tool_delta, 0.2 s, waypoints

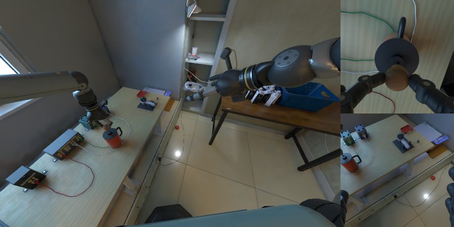R 123 242 360, -51 63 59, 76 0 65, 126, tips 0 -75 145, 23 74 147, 0 74 147, -23 74 147. L -388 536 422, 0 100 1, 97 0 -26, 27, tips 0 23 144, 23 -87 142, 0 -22 146, -23 -78 145. Base. Camera 740, 0 71 70, 100 0 0

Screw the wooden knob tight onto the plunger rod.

R500500500500500500500 L500500499500500478501t500501500i500500500m500501499r500500500 B500500500
